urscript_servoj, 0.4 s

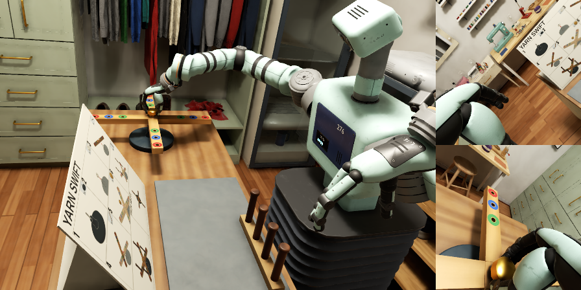R joints 66 80 -51 105 87 -99 108, 554 -383 120, 0 1 -100, 81 -59 -1, 27, tips 12 19 104, 17 58 105, 4 59 104. L joints 71 126 -33 107 143 -92 44, 381 431 371, 0 0 -100, -100 0 0, 81, tips 13 10 103, 18 -89 104, 3 -90 105. Torso joints 221. Base. Camera 647 684 626, -27 -83 -50, -96 24 13
servoj([1.1528, 1.4036, -0.8984, 1.8247, 1.5114, -1.7232, 1.8795]) # right
rq_move(170) # right
set_thumb([0.012, 0.019, 0.104]) # right
set_index([0.017, 0.058, 0.105]) # right
set_middle([0.004, 0.059, 0.104]) # right
servoj([1.2416, 2.1940, -0.5779, 1.8739, 2.5032, -1.5978, 0.7674]) # left
rq_move(0) # left
set_thumb([0.013, 0.010, 0.103]) # left
set_index([0.018, -0.089, 0.104]) # left
set_middle([0.003, -0.090, 0.105]) # left
set_torso([0.221])
set_base([0.000, 0.000, 0.0000])

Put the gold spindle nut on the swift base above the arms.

servoj([1.4595, 1.2149, -1.2194, 1.5897, 1.9577, -2.3498, 2.9168]) # right
rq_move(217) # right
set_thumb([0.015, 0.031, 0.101]) # right
set_index([0.017, 0.050, 0.103]) # right
set_middle([0.004, 0.055, 0.104]) # right
set_base([0.000, 0.000, 0.0003])
